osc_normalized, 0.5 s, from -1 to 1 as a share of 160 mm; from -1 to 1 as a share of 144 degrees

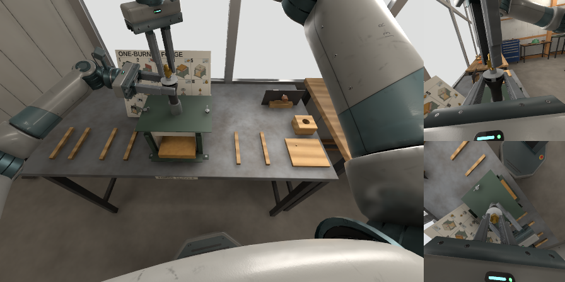R 623 32 1072, 0 0 -100, -48 88 0, 26. L 622 23 1016, -20 -97 -14, -98 21 0, 51. Base. Camera 129 -13 1348, 59 -11 -80, -19 -98 0

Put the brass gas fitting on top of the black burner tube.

[0.006, -0.016, -0.002, 0.000, 0.000, 0.000, 1.00, 0.000, 0.000, 0.000, 0.000, 0.000, 0.000, 0.35, 0.000, 0.000, 0.000]
